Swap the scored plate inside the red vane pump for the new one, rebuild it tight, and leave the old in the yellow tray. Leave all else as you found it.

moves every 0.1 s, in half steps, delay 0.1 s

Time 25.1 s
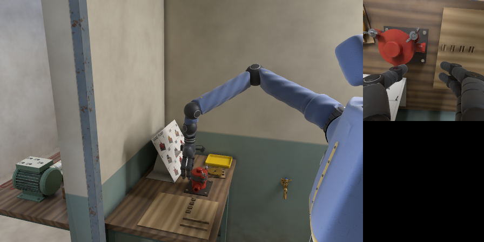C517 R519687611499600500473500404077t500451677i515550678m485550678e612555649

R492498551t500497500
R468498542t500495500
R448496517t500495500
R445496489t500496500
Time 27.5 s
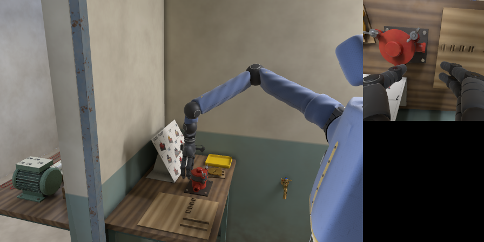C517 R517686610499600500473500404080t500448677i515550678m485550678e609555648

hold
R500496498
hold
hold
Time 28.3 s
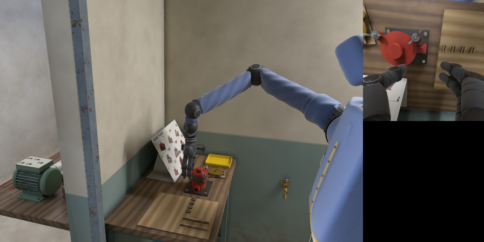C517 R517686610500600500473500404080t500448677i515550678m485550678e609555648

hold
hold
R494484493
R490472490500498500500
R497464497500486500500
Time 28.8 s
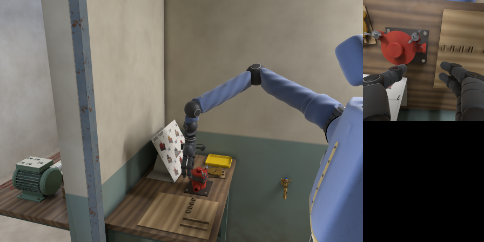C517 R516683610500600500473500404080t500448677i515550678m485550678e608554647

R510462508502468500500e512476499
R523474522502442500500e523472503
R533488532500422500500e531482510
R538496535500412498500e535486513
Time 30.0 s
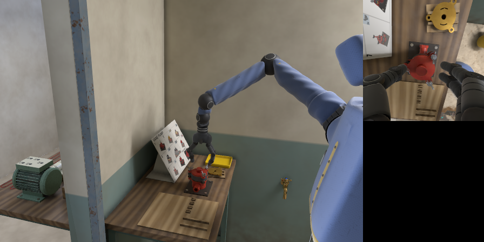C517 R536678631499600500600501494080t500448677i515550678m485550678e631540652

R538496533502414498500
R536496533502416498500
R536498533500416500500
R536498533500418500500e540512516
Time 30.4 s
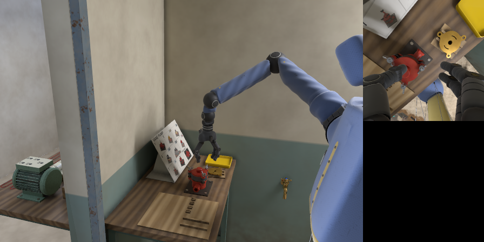C517 R544679639499600500583501556080t500448677i515550678m485550678e639538654

R536498533502418498500e537522519
R533502532502420498500e535528519
R526514525500434500500e531542522
R520526516500454500500e523558524
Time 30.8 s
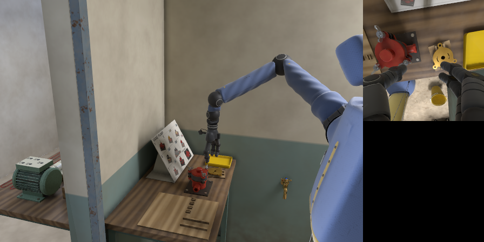C517 R551680646499600500538500592080t500448677i515550678m485550678e648544659

R512532508502474500500e513562522
R504530501502490500500e504558518
R502518498e500536510
Re501514504
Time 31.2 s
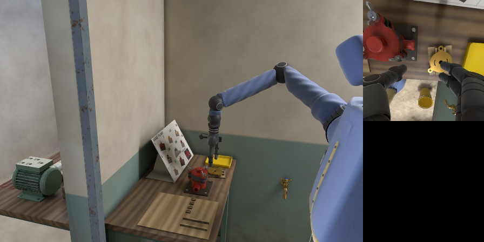C517 R553687648500600500527500596080t500448677i515550678m485550678e650555662

R501496496
hold
hold
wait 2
R499498496
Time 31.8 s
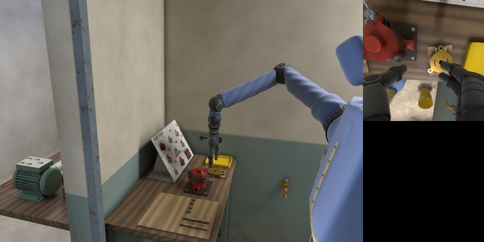C517 R553687648500600500527500596080t500448677i515550678m485550678e650555662

hold
R499496496
hold
hold
R496496501e497514503
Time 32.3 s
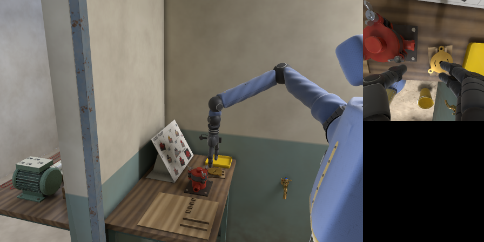C517 R552687647500600500527500596080t500448677i515550678m485550678e650555662

R491496506e497520505
R489498504e493520504
R486496503e490518502
R484496501e486518501
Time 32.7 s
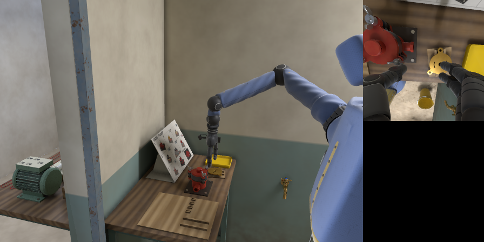C517 R551687649500600500527500596080t500448677i515550678m485550678e649558663

R480496502e486518501
R476496503500502502500e486518501
R472496504e486518501
R470496502e484512499
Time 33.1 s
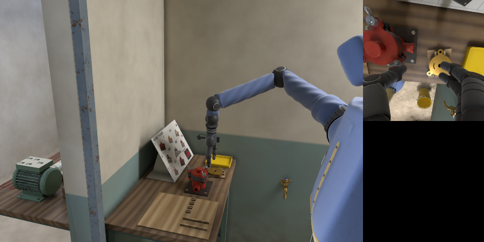C517 R549687649501600500524500597080t500448677i515550678m485550678e647561663

R469496500
R478496494
R485494487t500497499
R492492490
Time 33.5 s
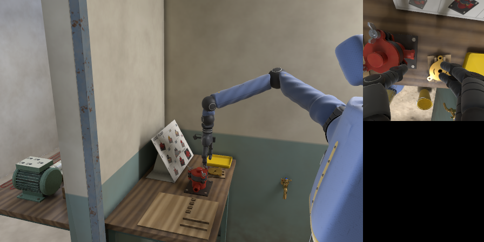C517 R543687650500600500526500597077t500450677i515550678m485550678e643561662

Rt500496500
Rt500496500
R501498496
Rt500496500
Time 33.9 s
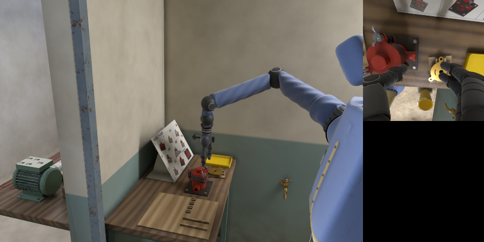C517 R542687649500600500526500596078t500449676i515550678m485550678e642561662

R497498484
R489496470t500496501
R499496457
R522496450
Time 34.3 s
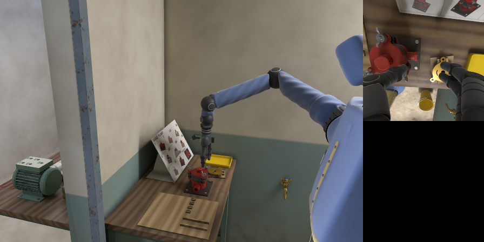C517 R541687645500600500527500596080t500448676i515550678m485550678e641561662

R544496466
R558496492
R552498522t500501500e547508510
R533498548t500503500e534506507
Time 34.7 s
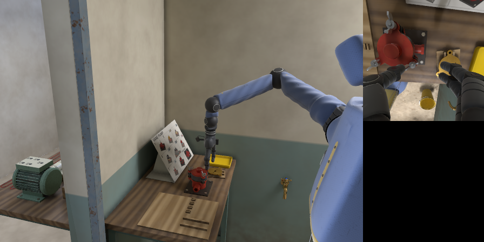C517 R550687640499600500527500596085t500443677i515550678m485550678e650562664

R501496555t500506500e509504502
R468496550t500507500
R450498523
R445496493
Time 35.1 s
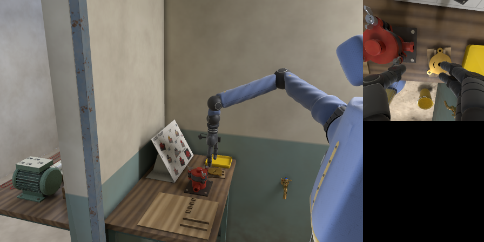C517 R548687651500600500526501596080t500447677i515550678m485550678e647562663

R458494466
R478492445t500498500
R508496443t500497500
R537496453t500496500e522502506
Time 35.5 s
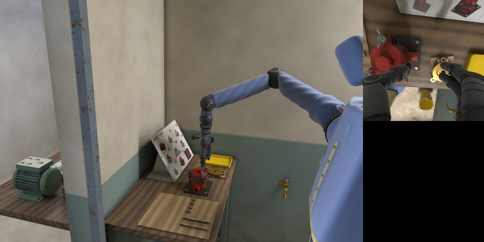C517 R541687644500600500526500596077t500451677i515550678m485550678e641561662

R555496480t500496500e543506511
R559496508t500497500e554510513
R542498534t500499500
R518498554t500501500
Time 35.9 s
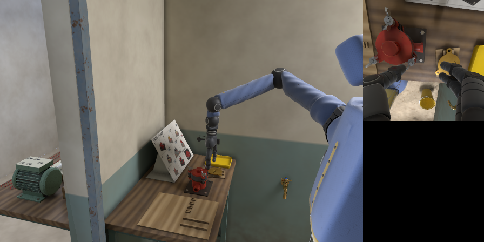C517 R551686642499600500527500596083t500444677i515550678m485550678e651562664

R487498552t500503500
R458496535t500505500
R444496508
R444494479t500504500
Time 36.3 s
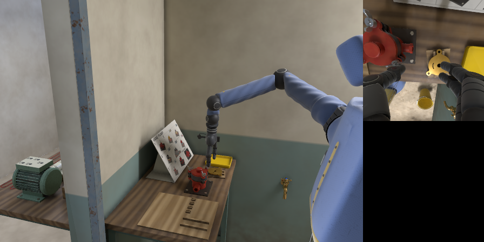C517 R547687651500600500526500597080t500448677i515550678m485550678e646562663

R466494454e457492489
R493496440e476494493
R525496446t500497500
R549496463t500495500
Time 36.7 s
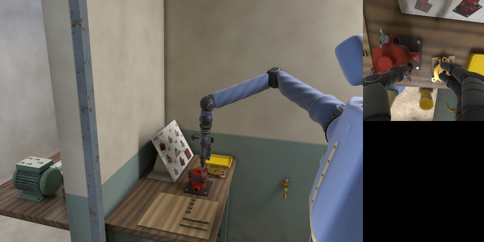C517 R542686642500600500527500596075t500452676i515550678m485550678e642561662

R558496494t500495500
R552496524t500497500
R528498545
R501498555t500502500
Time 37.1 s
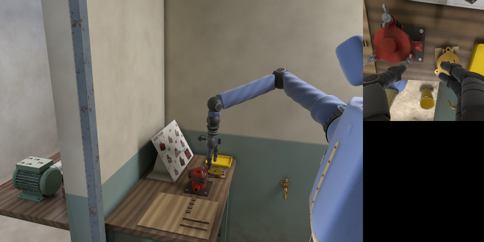C517 R552686643499600500527500596083t500444676i515550678m485550678e652563664

R471498545t500504500e476494495
R450496523
R445494491t500504500
R453494463t500502500
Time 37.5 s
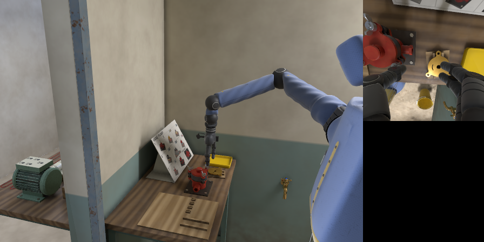C517 R545686651500600500526500597079t500449676i515550678m485550678e644561663

R479494447
R510496441t500498500
R539496455t500496500
R557496478t500495500e543506511
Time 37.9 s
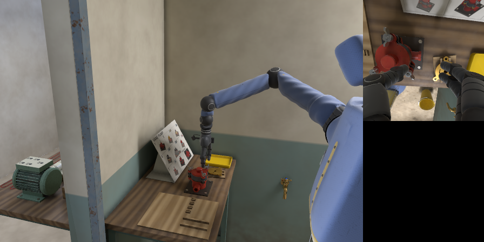C517 R543686641500600501527500596076t500452676i515550678m485550678e643561662

R555498509t500496500
R543496538t500498500
R515498552
R485498552t500503500
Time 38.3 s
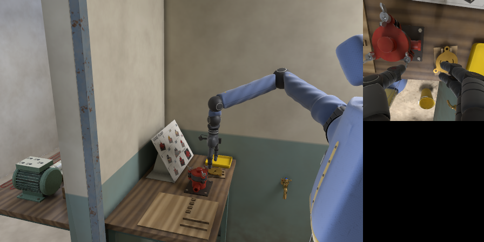C517 R553686645499600500527500596084t500444676i515550678m485550678e652563665

R460498531t500504501
R446496505t500505501
R452494484e448490487
R471494469
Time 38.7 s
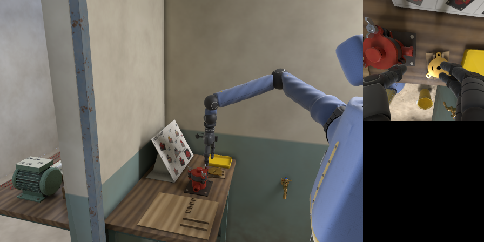C517 R544686651500600500526500597078t500450677i515550678m485550678e643561662

R488494474
hold
Rt500497499
R501498496t500496499
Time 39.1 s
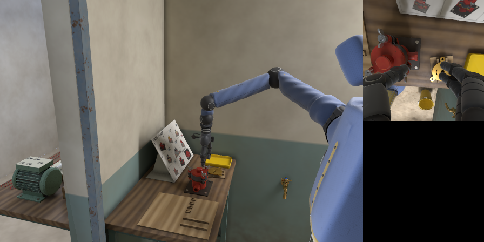C517 R541686647500600500527500596076t500451677i515550678m485550678e642561662

Rt500495499
R501496484
R500496469t500495500
R512496461t500495500
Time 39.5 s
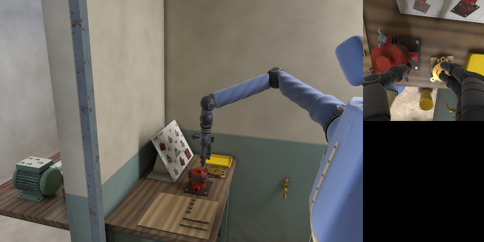C517 R541686645500600500527500596078t500450676i515550678m485550678e641561662

R529496461t500495501
R542496477
R549496500t500500501
R540498516t500503500
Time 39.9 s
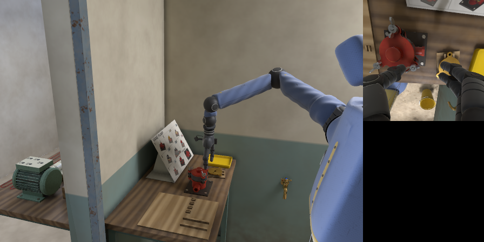C517 R548686640499600501527500596083t500445677i515550678m485550678e648562664

R521498524e524502505
R508498517
R503496505
hold
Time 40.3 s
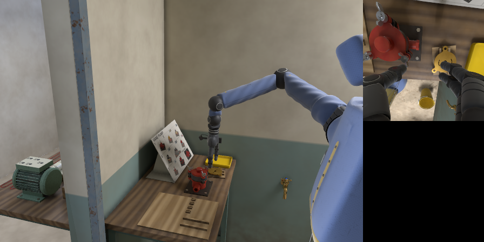C517 R552686644499600500526500596080t500447677i515550678m485550678e651562664

hold
hold
hold
R497486488t500506498i500494497m500494497
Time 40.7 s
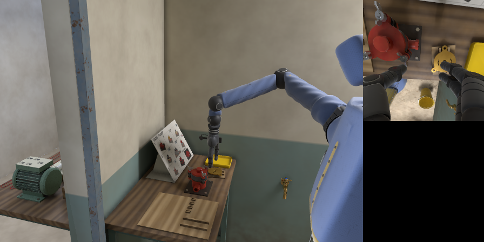C517 R552686644500600500527500596080t500447677i515550678m485550678e652562664

R496474480500502500500t500511490i500488487m500488487
R496464482500512500500t500512487i500487485m500487485
R497464486500528500500t500513485i500489487m500489487
R496476489500554498500t500510490i500489493m500489493
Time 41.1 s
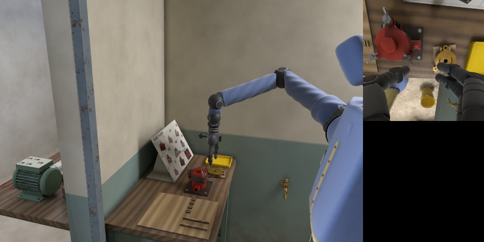C517 R551681641499600500533500594054t500460666i515536665m485536665e651560664

R491490488498576498500t500506495i500490497m500490497e487504499
R489496488498586498500t500503499i500494499m500494499e483506497
R489496488500588498500t500502500i500496500m500496500e484512499
R489496486500590498500t500505500i500498500m500498500e484512499
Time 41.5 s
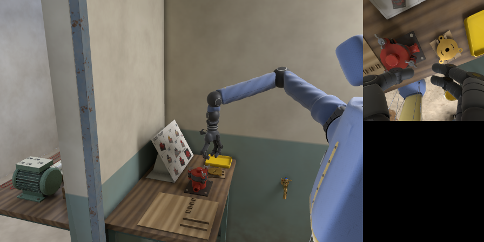C517 R549679639501600499580500560035t500469658i515526660m485526660e648561663

R489498486500594498500t500502499i500496499m500496499e488512501
R488496484500594498500t500502500i500499500m500499500e485512499
R490496484500594498500t500502499i500498499m500498499e485512499
R489496486499594496500t500506498i500496498m500496498e485510499
